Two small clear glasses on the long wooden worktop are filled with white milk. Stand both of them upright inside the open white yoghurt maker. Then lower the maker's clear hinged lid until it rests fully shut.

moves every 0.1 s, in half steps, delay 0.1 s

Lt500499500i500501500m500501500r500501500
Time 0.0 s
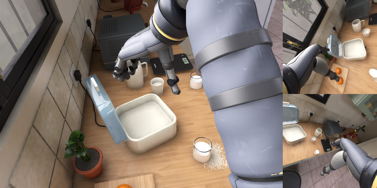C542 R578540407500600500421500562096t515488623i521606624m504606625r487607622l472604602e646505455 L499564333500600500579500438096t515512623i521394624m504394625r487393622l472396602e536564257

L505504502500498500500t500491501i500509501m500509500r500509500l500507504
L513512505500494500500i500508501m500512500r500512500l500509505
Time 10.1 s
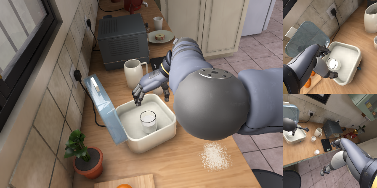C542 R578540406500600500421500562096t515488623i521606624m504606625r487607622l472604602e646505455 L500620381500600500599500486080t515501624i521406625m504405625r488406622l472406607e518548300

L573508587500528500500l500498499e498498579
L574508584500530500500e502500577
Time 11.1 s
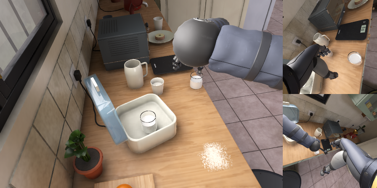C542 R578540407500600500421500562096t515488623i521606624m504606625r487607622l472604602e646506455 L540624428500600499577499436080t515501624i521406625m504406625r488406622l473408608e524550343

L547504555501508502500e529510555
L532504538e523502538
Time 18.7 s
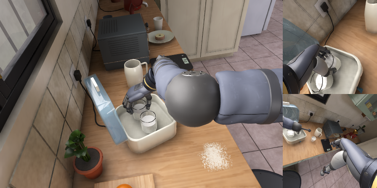C542 R578540407500600500421500562096t515488623i521606624m504606625r487607622l472604602e646505455 L484640390500600500599500485050t516485625i522422626m503419626r488426622l473429610e517559312

L500452500t500502500i500496500m500496500r500496500l500495500
L502430499500498500500t500508499i500494500m500494500r500492500l500490500
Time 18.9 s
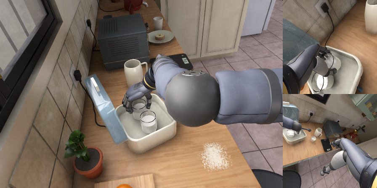C542 R578540407500600500421500562096t515488623i521606624m504606625r487607622l472604602e646505455 L484638390500600500599500485053t516487625i522421626m503418626r488425622l472427610e517558312

L502412495500492509500t500511500i500490500m501490500r500487500l500484499e505456491
L502402490498484519500t499508500i499493500m501494500l500487499e506450495
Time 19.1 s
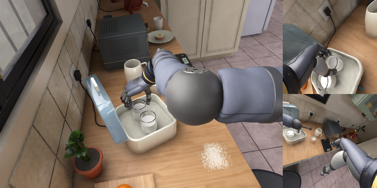C542 R578540407500600500421500562096t515488623i521606624m504606625r487607622l472604602e646505455 L484631390500600500599500486058t516490625i522417626m503415626r488421622l472423610e517555310

L499406485496480524500t499503500m501499499e507454501
L498416481497478526500t500499500l500498500e507460501
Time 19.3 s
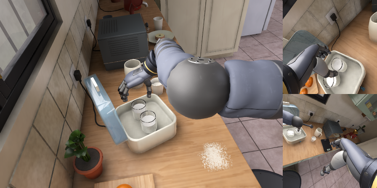C542 R578540407500600500421500562096t515488623i521606624m504606625r487607622l472604602e646506455 L484620389493600500599507491072t516497625i522411626m504409626r488412622l472411609e517550309

L498424477497476526500l500499500e507466505
L495428476497476526500t500499500e508468507
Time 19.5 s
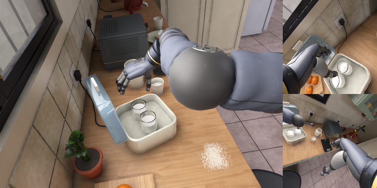C542 R578540407500600500421500562096t515488623i521606624m504606625r487607622l472604602e646505455 L483611387483599498599517500071t515497625i521411626m504410625r488411622l472409609e518545309

L490430476497476526500
L482428473497476526500
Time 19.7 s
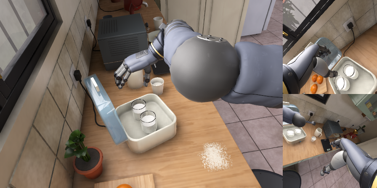C542 R578540407500600500421500562096t515488623i521606624m504606625r487607622l472604602e646506455 L482602384474596495596526508071t515496625i521411626m504411625r488410622l472409609e519542310

L473426471497478526500
L465428470498480523500e508472498
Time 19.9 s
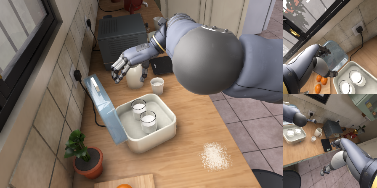C542 R578540407500600500421500562096t515488623i521606624m504606625r487607622l472604602e646506455 L480594381465593492592536517070t515496625i521411626m504411625r488410622l472409609e520539310

L463438474498486514500e508474494
L465450479499494507500
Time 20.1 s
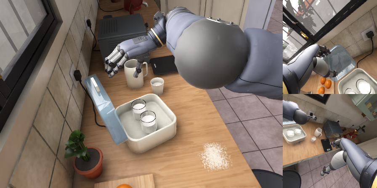C542 R578540407500600500421500562096t515488623i521606624m504606625r487607622l472604602e646505455 L476586378458590488587544523070t515496625i521411626m504411625r488410622l472409609e521536310

L474468484
L484480490
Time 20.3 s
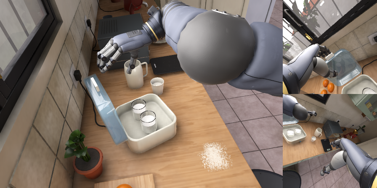C542 R578540407500600500421500562096t515488623i521606624m504606625r487607622l472604602e646505455 L473582376456589487585546525070t515496625i521411626m504411625r488410622l472409609e521534309

L491490495
hold
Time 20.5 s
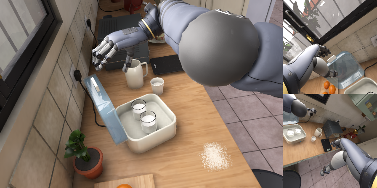C542 R578540407500600500421500562096t515488623i521606624m504606625r487607622l472604602e646505455 L470578374455588486585547525070t515496625i521411626m504411625r488410622l472409609e522534307

hold
hold
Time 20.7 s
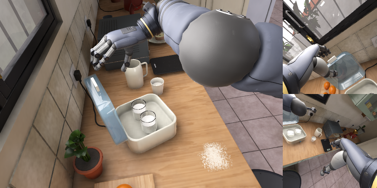C542 R578540407500600500421500562096t515488623i521606624m504606625r487607622l472604602e646505455 L470578374455588486585547525070t515496625i521411626m504411625r488410622l472409609e522534307

L490504494t500496500i500502500m500504500r500504500l500504501
L478506486i500503500m500505500r500505500l500505501
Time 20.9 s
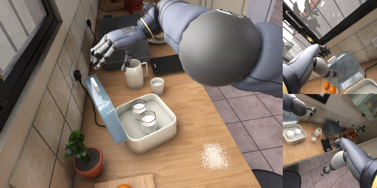C542 R578540407500600500421500562096t515488623i521606624m504606625r487607622l472604602e646505455 L470578374455588486585547525070t515496625i521411626m504411625r488410622l472409609e522534307

L460512473t500496500i500503500m500505500r500505500l500505500
L448518465t500496500i500503500m500504500r500504500e498512477
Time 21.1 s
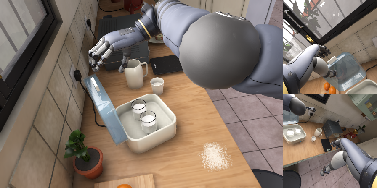C542 R578540407500600500421500562096t515488623i521606624m504606625r487607622l472604602e646505455 L467578372455588486585547525065t515493625i521412626m504414625r488414622l472413610e521535306

L456534470t500496500i500503500r500502500e497514484
L477546485i500504500
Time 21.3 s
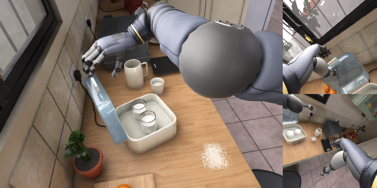C542 R578540407500600500421500562096t515488623i521606624m504606625r487607622l472604602e646505455 L463580370455588486585547525062t515492625i521414626m504416625r488416622l472415609e521536303

L496544497t500492500m500503500
L510530506t499500500m499500500
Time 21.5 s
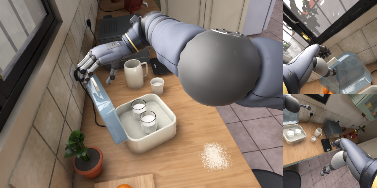C542 R578540406500600500421500562096t515488623i521606624m504606625r487607622l472604602e646505455 L459585367455588487585547525057t515489625i521416626m504417625r488417622l472415609e521538302

L520514510
L528502513t500503500m500499500
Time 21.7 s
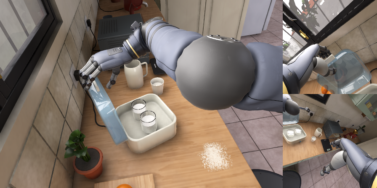C542 R578540407500600500421500562096t515488623i521606624m504606625r487607622l472604602e646505455 L459589367455588486585547525053t515486625i521418626m504419625r488417622l472415609e520540303

L537496517
L546494522
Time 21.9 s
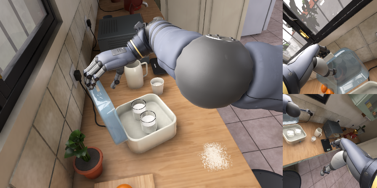C542 R578540407500600500421500562096t515488623i521606624m504606625r487607622l472604602e646505455 L462589369455588487585547525056t515488625i521417626m504418625r488417622l472415609e520540304

L563494534e503486530
L581498543e503484543
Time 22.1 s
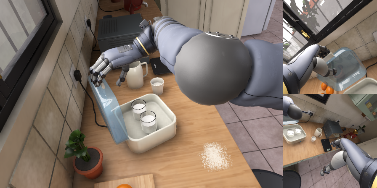C542 R578540406500600500421500562096t515488623i521606624m504606625r487607622l472604602e646505455 L467589371455588487585547525056t515489625i521417626m504418625r488417622l472415609e520539305

L593508548i500501499e502492555
L597520548e502500564
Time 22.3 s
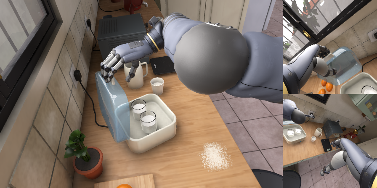C542 R578540406500600500421500562096t515488623i521606624m504606625r487607622l472604602e646505455 L476589375455588487585547525056t515489625i521417626m504418625r488417622l472415609e520538310

L597534548e507498574
L593542548i500501500e519484589
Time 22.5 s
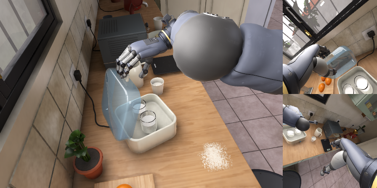C542 R578540407500600500421500562096t515488623i521606624m504606625r487607622l472604602e646505455 L483590379455588487585547525056t515489625i521417625m504418625r488417622l472415609e521537317

L586556545e522490591
L580564541i500502500e524502591
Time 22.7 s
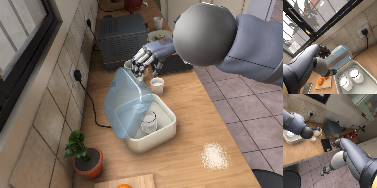C542 R578540406500600500421500562096t515488623i521606624m504606625r487607622l472604602e646505455 L496596386455588487585547525056t515489625i521417625m504418625r488417622l472415609e522536326

L574576537e526516590
L565584533e519542580
